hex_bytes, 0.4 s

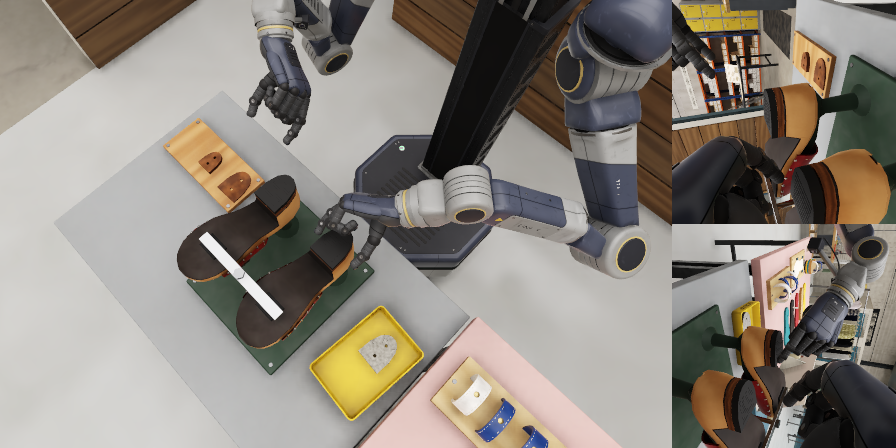R -128 686 441, -51 62 -60, 76 -1 -65, 48, tips 15 4 124, 15 90 126, 6 44 74, -10 40 66, -21 40 59. L -10 745 236, -56 60 -57, 71 0 -70, 48, tips 15 -4 125, 15 -89 126, 7 -44 73, -10 -41 63, -22 -40 57. Base. Camera 949, -2 94 34, 100 2 0

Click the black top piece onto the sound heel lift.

8008047FD80080080080C80080080080080080080080080080080080080080080084B9647FC8008008008228008008008008008007F380E80780180D80B7FA80080E800800800
